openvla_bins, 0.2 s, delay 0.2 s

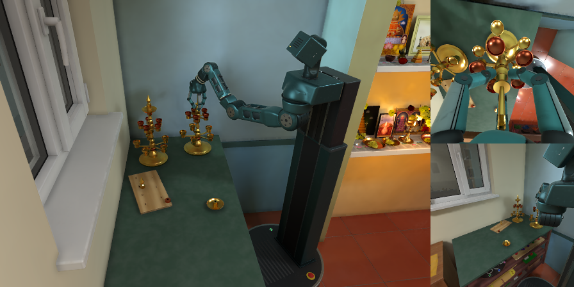R -100 -211 1770, -3 86 52, 96 16 -21, 26, tips 0 -22 153, 18 10 152, -18 10 153. Base. Camera 1019, 3 -86 -51

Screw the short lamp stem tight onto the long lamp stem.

128 128 128 131 79 98 32 128 132 129 126 127 128 130 126 129 128 128 128
